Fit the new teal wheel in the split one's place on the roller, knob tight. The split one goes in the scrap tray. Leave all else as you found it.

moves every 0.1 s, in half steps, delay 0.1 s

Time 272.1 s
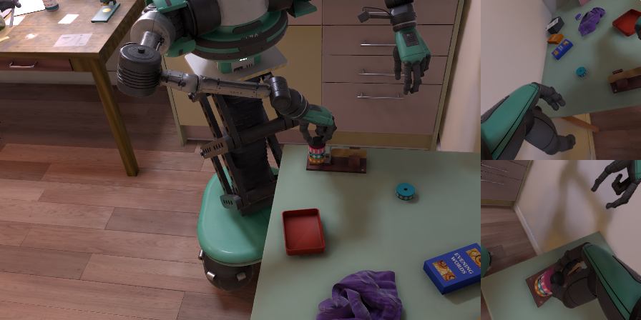C543 R527733513500600498581501559018t515531623i524565625m506565625r489543556l478542551e427661496 L588709535500600500481500598054t515488624i524419626m506419625r490459566l479461560e599660643

R498504501502398501500
R498504501502394501500
R499504502501392502500
R499504502501394502500
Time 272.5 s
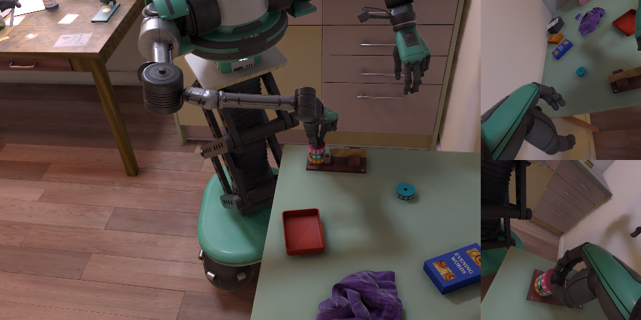C543 R527733513501600499525500597018t515531623i523564625m506564625r489543556l478542551e443671497 L588709535500600500481500598054t515488624i524419626m506419625r490459566l479461560e599660643

R498502501499394502500
R498504501499394502500
R500504500499392502500
R501502502497392503500
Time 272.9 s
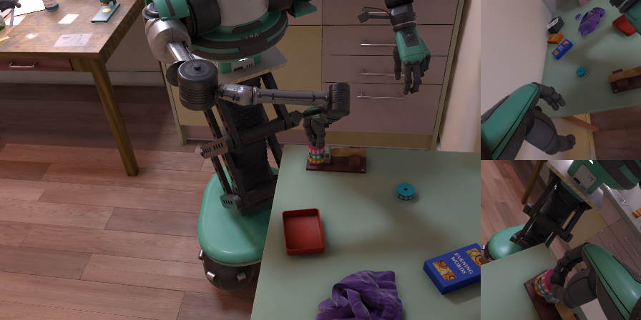C543 R527733512502600500449500586018t515531623i523564625m506564624r489543556l478542551e462673503 L588709535500600500481500598054t515488624i524419626m506419625r490459566l479461560e599660643

R501502502497394503500
R500500500499412502500
R500500500499440502500
R500502500499460502500
